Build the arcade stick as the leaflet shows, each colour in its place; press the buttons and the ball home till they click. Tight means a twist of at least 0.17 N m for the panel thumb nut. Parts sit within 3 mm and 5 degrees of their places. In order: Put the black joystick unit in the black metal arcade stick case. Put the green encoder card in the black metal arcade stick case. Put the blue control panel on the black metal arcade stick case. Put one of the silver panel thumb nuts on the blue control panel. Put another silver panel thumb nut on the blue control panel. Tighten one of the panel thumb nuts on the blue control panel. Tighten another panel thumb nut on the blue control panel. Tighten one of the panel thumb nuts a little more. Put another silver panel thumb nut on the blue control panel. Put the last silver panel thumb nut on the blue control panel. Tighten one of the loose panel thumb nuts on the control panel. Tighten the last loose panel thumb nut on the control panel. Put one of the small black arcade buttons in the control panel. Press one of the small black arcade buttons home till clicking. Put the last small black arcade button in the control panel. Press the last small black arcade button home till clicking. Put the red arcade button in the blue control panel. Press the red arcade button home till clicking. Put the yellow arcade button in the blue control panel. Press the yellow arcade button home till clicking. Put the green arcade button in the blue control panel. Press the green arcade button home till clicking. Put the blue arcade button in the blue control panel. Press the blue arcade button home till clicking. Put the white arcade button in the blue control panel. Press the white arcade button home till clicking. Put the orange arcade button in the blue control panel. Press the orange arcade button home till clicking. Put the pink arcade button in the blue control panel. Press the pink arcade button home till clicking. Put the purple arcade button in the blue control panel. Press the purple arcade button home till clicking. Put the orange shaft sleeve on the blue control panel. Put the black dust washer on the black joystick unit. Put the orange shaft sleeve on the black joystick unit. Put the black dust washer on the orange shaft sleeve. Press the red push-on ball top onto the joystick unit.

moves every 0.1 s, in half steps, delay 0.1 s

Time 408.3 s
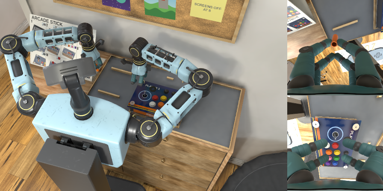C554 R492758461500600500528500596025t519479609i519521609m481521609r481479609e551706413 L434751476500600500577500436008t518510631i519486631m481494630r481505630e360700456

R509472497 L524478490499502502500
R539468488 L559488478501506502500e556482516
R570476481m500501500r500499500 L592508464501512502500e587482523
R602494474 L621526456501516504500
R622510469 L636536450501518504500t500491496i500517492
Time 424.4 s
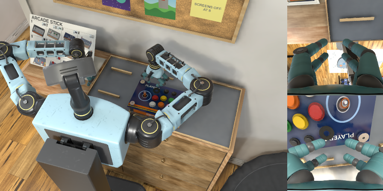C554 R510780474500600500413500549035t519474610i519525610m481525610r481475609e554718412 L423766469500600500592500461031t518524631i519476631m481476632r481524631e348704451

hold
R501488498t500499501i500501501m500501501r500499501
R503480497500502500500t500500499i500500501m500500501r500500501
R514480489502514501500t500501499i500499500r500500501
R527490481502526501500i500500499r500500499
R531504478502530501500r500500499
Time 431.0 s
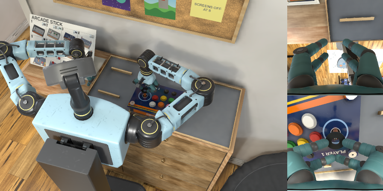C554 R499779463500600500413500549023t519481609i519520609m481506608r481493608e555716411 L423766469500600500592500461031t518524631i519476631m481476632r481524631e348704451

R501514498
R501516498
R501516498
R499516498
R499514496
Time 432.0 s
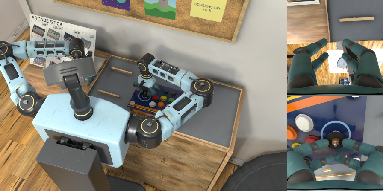C554 R499785463500600499413500549023t519481609i519520609m481506608r481493608e555719411 L423766469500600500592500461031t518524631i519476631m481476632r481524631e348704451

R501514498
R501514498
R501516496
R501516496
R501516498
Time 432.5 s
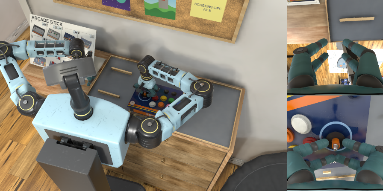C554 R499788463500600499413500549023t519481609i519520609m481506608r481493608e555720411 L423766469500600500592500461031t518524631i519476631m481476632r481524631e348704451

R499512498
hold
hold
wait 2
Rt500502499i500496498m500499499r500502499
Rt500501500i500499500m500499500r500501500
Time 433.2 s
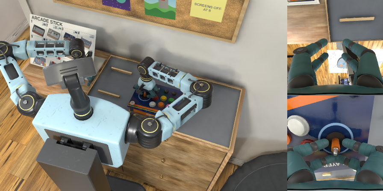C554 R499790463500600500413500549023t519481609i519520609m481506608r481493608e555722411 L423766469500600500592500461031t518524631i519476631m481476632r481524631e348704451

Rt500498500i500502500m500502500r500498500
Rt500496500i500504500m500504500r500496500
Rt500493501i500507502m500511500r500489500
Rt500494501m500517501r500483501
Ri500502501m500515502r500485502
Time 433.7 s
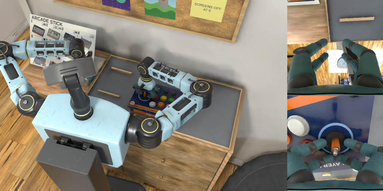C554 R499790463500600500413500549032t519476610i519525610m481513609r481487609e555722411 L423766469500600500592500461031t518524631i519476631m481476632r481524631e348704451

Rt500499500
Ri500500499
hold
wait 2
R501482498t500499501i500501501m500502501r500498501
R501462498
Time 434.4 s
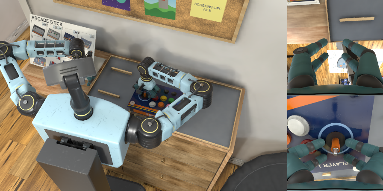C554 R499790463500600500413500549035t519474610i519526610m481525610r481475610e555722411 L423766469500600500592500461031t518524631i519476631m481476632r481524631e348704451

R501434498t500499501
R506418500500502500500t500503498i500498498m500498498r500502498
R532422505501510498500t500502499i500497499m500497499r500503499
R565438513504522495500t500502498i500498498m500498498r500503498e517472476
R598468521504532493500t500501499i500498499m500498499e525480466
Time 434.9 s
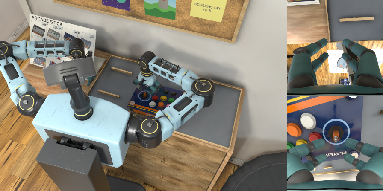C554 R501779463500600500414500550034t519475610i519525610m481525610r481475610e556718410 L422766469500600500592500461031t518524631i519476631m481476632r481524631e348704451

R621492527505540491500i500499499m500499499
R633510529505544491500
R637518530507546492500
R639522530507548490500
R639522530507548490500
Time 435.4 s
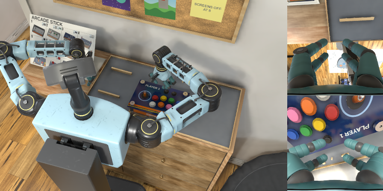C554 R522776469505600502429502570032t519476609i519524609m481524609r481476609e561716403 L423766469500600500592500461031t518524631i519476631m481476632r481524631e348704451

R639522530505548489500
R641522531505548489500e504508493
R639522530506546487500e498504501
R638522532508546488500e495506511
R638522532508546488500e490510520
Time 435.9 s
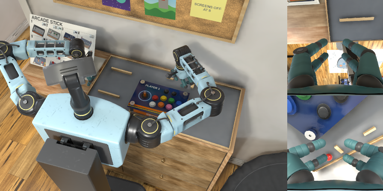C554 R549781475511599503454503589031t519476609i519524609m481524609r481476609e563718400 L423766469500600500592500461031t518524631i519476631m481476632r481524631e348703451

R638522532508546488500e483512528
R633534531507544490500
R619544527507540490500
R586552519507530492500
R552552509504518493500
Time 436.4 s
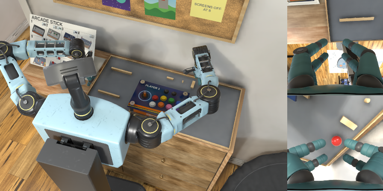C554 R575786482518598502483501598031t519476609i519524609m481524609r481476609e560720405 L423766469500600500592500461031t518524631i519476631m481476632r481524631e348704451

R522540502
hold
hold
hold
hold
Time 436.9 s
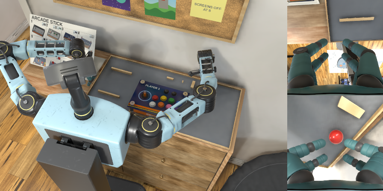C554 R582794483521598502490500600031t519476609i519524609m481524609r481476609e557724408 L423766469500600500592500461031t518524631i519476631m481476632r481524631e348704451

hold
hold
hold
R496498499
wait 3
R499498498
hold
hold
R496508499
R496520501
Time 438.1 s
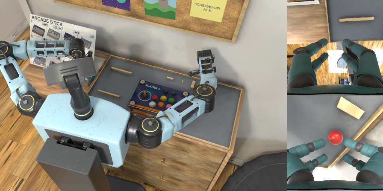C554 R581794484521598502490500600031t519476609i519524609m481524609r481476609e557724408 L423766469500600500592500461031t518524631i519476631m481476632r481524631e348704451

R496536501
R496546499
R497544497
R499534498
R499520498
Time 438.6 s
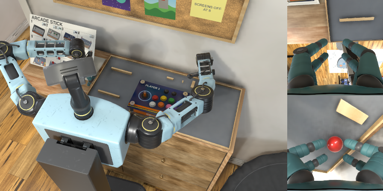C554 R581800484521598502490500600031t519476609i519524609m481524609r481476609e556727409 L423766469500600500592500461031t518524631i519476631m481476632r481524631e348704451

R499510498
hold
Rt500505500i500495500m500495500r500505500
hold
Rt500505500i500495500m500495500r500505500
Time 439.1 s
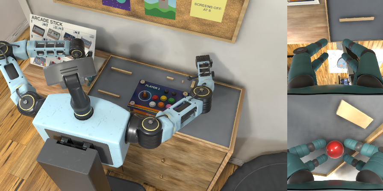C554 R581803484521598502490500600030t519477609i519523609m481523609r481477609e555729410 L423766469500600500592500461031t518524631i519476631m481476632r481524631e348704451

Rt500505500i500495500m500495500r500505500
Rt500505500i500495500m500495500r500505500
Rt500505500i500495500m500495500r500505500
Rt500505500i500495500m500495500r500505500
Rt500499500i500501500m500495500r500505500
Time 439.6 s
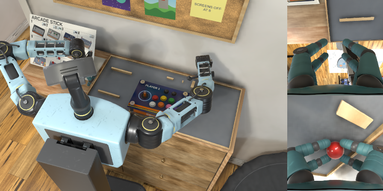C554 R581803484521598502490500600014t519485609i519515609m481515609r481485609e555729410 L423766469500600500592500461031t518524631i519476631m481476632r481524631e348704451

Rt500502499i500498499m500498499r500502499
Rt500505496i500492494m500493494r500507494
Rt500508494i500488491m500490491r500510491
Rt500507495i500489492m500490492r500510492
Ri500491494m500491494r500509494
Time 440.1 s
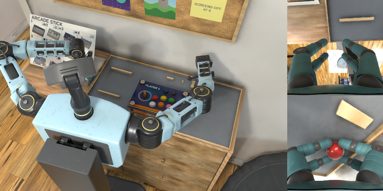C554 R581803484521598502490500600009t519487608i519513608m481512608r481488608e555729410 L423766469500600500592500461031t518524631i519476631m481476632r481524631e348704451

Rt500505497i500491495
hold
hold
R499480498
R497460497
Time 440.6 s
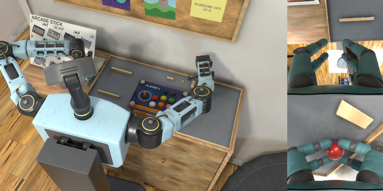C554 R581803484521598502490500600008t519488607i519513608m481512608r481488608e555729410 L423766469500600500592500461031t518524631i519476631m481476632r481524631e348704451

R495434496
R490416493500498500500e515456486
R462414487500488500500t500506497i500491494e522452473
R431422478500476500500t500507496i500489493m500489493r500511493e529456465
R399440468498464499500t500508495i500488491m500488491r500512491
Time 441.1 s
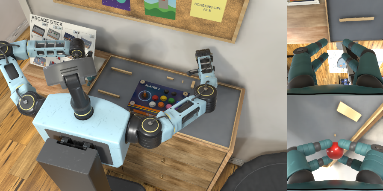C554 R578790483521598503487499599008t519488608i519513608m481512608r481488608e558723407 L423766469500600500592500461031t518524631i519476631m481476632r481524631e348704451

R378454462498456501500i500487490m500487490r500513490
R366464459498452501500i500487491
R361470457499452502500
R361470457499450502500
R361472457498450501500
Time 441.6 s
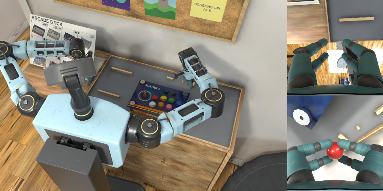C554 R555782477520598509460500592008t519488607i519512607m481512608r481488608e563718398 L423766469500600500592500461031t518524631i519476631m481476632r481524631e348704451

R361472457498450501500e497484503
R361472457498450501500 Le502496501
R361472457498450501500
R359472456498450501500
R359472456498450501500
